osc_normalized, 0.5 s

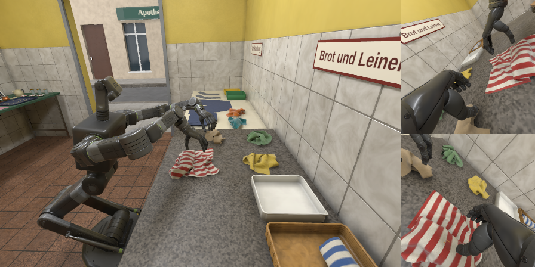R 549 -64 98, -4 1 -100, 100 0 -4, 73, tips 15 3 124, 21 90 126, 4 91 125, -12 91 121, -27 92 108. L 628 168 105, 20 -36 -91, -45 79 -41, 50, tips 15 -14 125, 21 -79 125, 4 -79 125, -13 -80 122, -28 -81 109. Base. Camera 564 -1005 604, 1 91 -41, 100 -3 -3

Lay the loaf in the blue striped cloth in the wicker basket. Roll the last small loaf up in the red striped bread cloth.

[0.175, 0.006, -0.050, -0.003, 0.043, -0.001, 0.07, 0.002, 0.091, 0.000, 0.000, -0.091, 0.004, 0.000, -0.095, 0.004, 0.000, -0.098, 0.001, 0.003, -0.093, 0.008, 0.000, 0.000, 0.000, 0.000, 0.000, 0.000, -0.05, 0.000, 0.000, 0.000, 0.000, 0.000, 0.000, 0.000, 0.000, 0.000, 0.000, 0.000, 0.000, 0.000, 0.000, 0.000, 0.000, 0.000, 0.000]
